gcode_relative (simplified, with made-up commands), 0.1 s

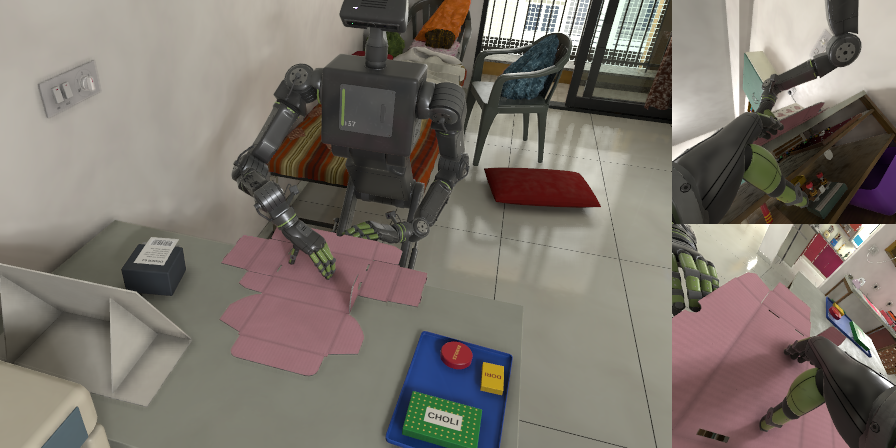R 480 -27 795, 2 3 -100, 7 100 3, 96, tips 15 -12 123, 21 104 125, 3 104 125, -12 105 122, -28 103 103. L 278 28 733, 60 -62 -50, -39 32 -86, 96, tips 15 12 123, 21 -105 124, 4 -106 125, -12 -104 122, -28 -104 102. Base. Camera 1591 382 1703, -80 -25 -55, -31 95 3

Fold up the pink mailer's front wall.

T1 G91 G1 X0.0 Y0.0 Z0.0 A0.0 B0.0 C0.0 S85.5
T1 M100 (thumb) -0.6 1.4 0.0
T2 G91 G1 X6.1 Y-0.5 Z12.2
